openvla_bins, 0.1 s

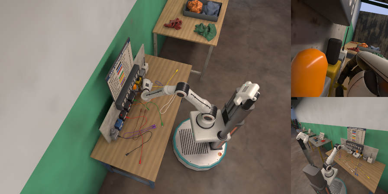R -36 -133 2127, -25 2 97, 30 -95 9, 0, tips 22 52 155, 26 79 157, 10 64 88, -15 61 79, -32 60 72. Base. Camera 1819, -5 -50 -87

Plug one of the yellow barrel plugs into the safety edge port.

128 128 128 128 128 128 1 127 124 130 127 132 130 128 128 128 128 128 128 128 128 128 128 128 128
